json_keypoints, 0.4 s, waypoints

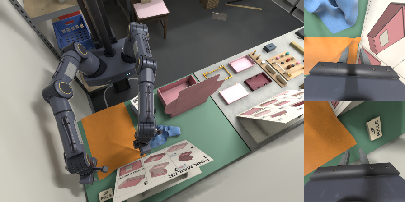R 713 -322 888, 15 -11 -98, 90 -39 18, 30. L 696 -61 892, 12 -26 -96, 99 -3 13, 34. Base. Camera 859 -40 1754, -42 16 -89, 41 91 -3
{"right": {"points": [694.4, -309.0, 1005.8, 690.4, -312.1, 883.4, 735.4, -331.2, 892.5]}, "left": {"points": [680.7, -30.2, 1006.9, 722.5, -62.1, 895.6, 668.6, -60.7, 888.3]}, "base": [0.0, 0.0, 0.000]}

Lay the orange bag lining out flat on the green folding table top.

{"right": {"points": [558.2, -287.3, 1008.7, 580.8, -263.4, 888.7, 624.5, -309.6, 905.8]}, "left": {"points": [647.8, -77.3, 1025.7, 704.3, -102.2, 917.7, 644.7, -78.5, 901.3]}, "base": [0.1, 0.0, 0.000]}
